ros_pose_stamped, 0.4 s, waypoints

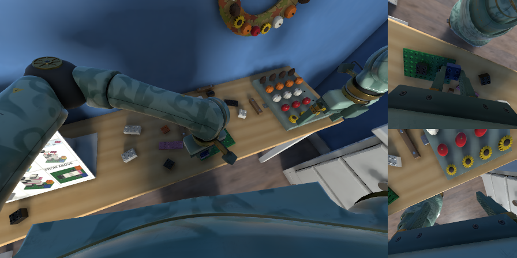R 354 -446 139, 0 0 -100, 0 -100 0, 110. L 317 -61 76, -1 -1 -100, -35 94 0, 30. Base. Camera 165 -10 530, 47 -6 -88, -13 -99 0
right_pose: {position: {x: 0.3541, y: -0.4464, z: 0.1393}, orientation: {x: 1.000, y: 0.001, z: 0.001, w: 0.001}}
right_gripper: {position: 0.1100}
left_pose: {position: {x: 0.3169, y: -0.0609, z: 0.0756}, orientation: {x: 0.176, y: -0.984, z: 0.002, w: 0.006}}
left_gripper: {position: 0.0305}
base: {forward: 0.0000, left: 0.0000, turn_left: 0.000}

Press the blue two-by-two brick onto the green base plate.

right_pose: {position: {x: 0.3548, y: -0.4455, z: 0.1396}, orientation: {x: 1.000, y: 0.001, z: 0.000, w: 0.001}}
left_pose: {position: {x: 0.3172, y: -0.0601, z: 0.0755}, orientation: {x: 0.179, y: -0.984, z: 0.003, w: 0.006}}
left_gripper: {position: 0.0000}
base: {forward: 0.0115, left: -0.0689, turn_left: 0.001}
